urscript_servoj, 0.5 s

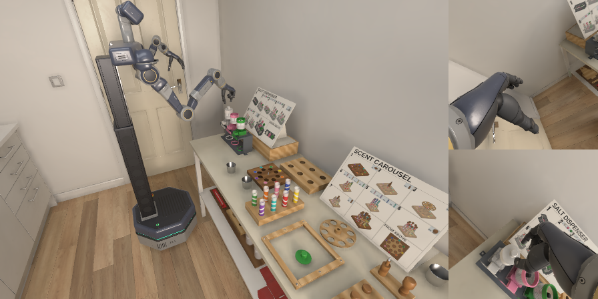R joints -2 37 -10 89 9 -87 -1, 583 -103 298, 2 2 -100, 97 26 2, 21, tips 15 21 125, 15 72 126, 6 43 74, -10 41 66, -21 39 59. L joints -95 -66 142 122 77 -111 16, 352 369 465, 0 0 -100, -100 0 0, 96, tips 15 12 123, 21 -106 124, 4 -106 125, -13 -107 122, -28 -104 102. Torso joints 741. Base. Camera -32 -1483 803, 33 79 -51, 91 -40 -4
servoj([-0.0271, 0.6520, -0.1665, 1.5548, 0.1555, -1.5260, -0.0119]) # right
rq_move(198) # right
set_thumb([0.015, 0.021, 0.125]) # right
set_index([0.015, 0.072, 0.126]) # right
set_middle([0.006, 0.043, 0.074]) # right
set_ring([-0.010, 0.041, 0.066]) # right
set_little([-0.021, 0.039, 0.059]) # right
servoj([-1.6637, -1.1590, 2.4753, 2.1213, 1.3365, -1.9322, 0.2818]) # left
rq_move(0) # left
set_thumb([0.015, 0.012, 0.123]) # left
set_index([0.021, -0.106, 0.124]) # left
set_middle([0.004, -0.106, 0.125]) # left
set_ring([-0.013, -0.107, 0.122]) # left
set_little([-0.028, -0.104, 0.102]) # left
set_torso([0.741])
set_base([0.000, 0.000, 0.0000])

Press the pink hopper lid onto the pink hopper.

servoj([-0.0176, 0.6492, -0.1610, 1.5544, 0.1644, -1.5238, -0.0232]) # right
rq_move(199) # right
set_ring([-0.010, 0.041, 0.067]) # right
set_little([-0.022, 0.039, 0.058]) # right
servoj([-1.6760, -1.1692, 2.4740, 2.1319, 1.3375, -1.9359, 0.3056]) # left
set_base([0.001, -0.021, -0.0057])
